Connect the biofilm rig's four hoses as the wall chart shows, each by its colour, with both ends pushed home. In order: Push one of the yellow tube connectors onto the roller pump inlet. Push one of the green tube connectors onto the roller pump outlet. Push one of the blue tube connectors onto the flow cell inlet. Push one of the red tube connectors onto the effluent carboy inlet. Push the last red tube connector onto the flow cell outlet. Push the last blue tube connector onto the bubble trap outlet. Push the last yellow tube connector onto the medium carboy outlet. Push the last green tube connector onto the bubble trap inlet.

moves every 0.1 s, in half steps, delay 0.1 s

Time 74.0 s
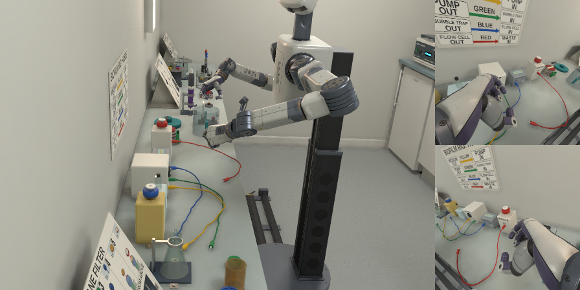C521 R501656788516571431403500477021t517522606i517572608m506543574r490540566l478539560e593648846 L509657657508571570599500489021t517478606i517428607m506456574r490460566l479461560e595589586

B500575500
B500576500
B500577501
B500577501
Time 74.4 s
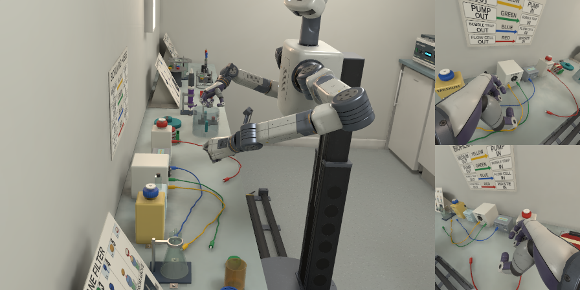C521 R503656756516571431403500477021t517522606i517572608m506543574r490540566l478539560e594648814 L510657626508571570599500489021t517478606i517428607m506456574r490460566l479461560e597589555

B500577500
B500577500
B500577500
B500576500
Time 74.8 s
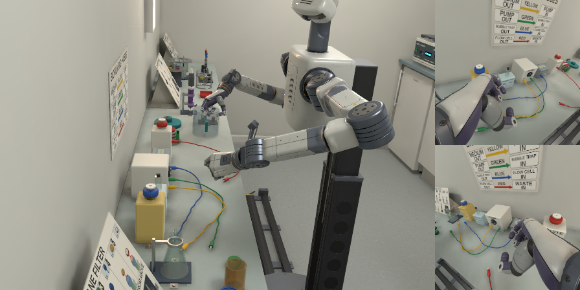C521 R505656724516571431403500477021t517522606i517572608m506543574r490540566l478539560e596648782 L512657593508571570599500489021t517478606i517428607m506456574r490460566l479461560e599589522

B500574500
B500572500
B500570501
B501568501
